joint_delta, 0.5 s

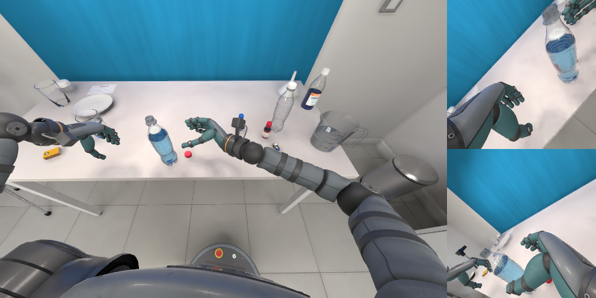R joints 57 22 -79 97 -158 14 -58, 441 183 171, -19 96 -19, 98 19 -1, 86, tips 15 -4 124, 21 97 126, 4 97 125, -12 98 122, -28 98 106. L joints -27 64 46 105 76 -74 -8, 369 449 124, 0 0 -100, -100 8 0, 48, tips 15 -15 124, 21 -78 125, 4 -78 125, -12 -79 122, -27 -81 109. Torso joints 656. Camera 127 14 529, 60 9 -80, 16 -99 0

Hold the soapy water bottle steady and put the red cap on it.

R368410553332447315463499t500500500i500500500m500500500r500500500 L544570398455517568529500t500500500i500500500m500500500r500500500l500500500 T501
